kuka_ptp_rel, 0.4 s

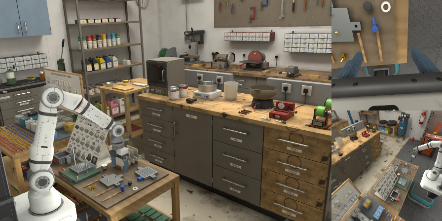R joints 17 10 124 0 46 -17, 443 -115 186, 0 0 -100, 0 -100 0, 98. Torso joints 418. Base. Camera -426 -1359 954, 68 68 -29, 70 -72 -5

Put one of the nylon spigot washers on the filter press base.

PTP_REL {A1 -1.69, A2 13.22, A3 -7.79, A4 -0.09, A5 -4.97, A6 1.25}
GRIP(41.5)
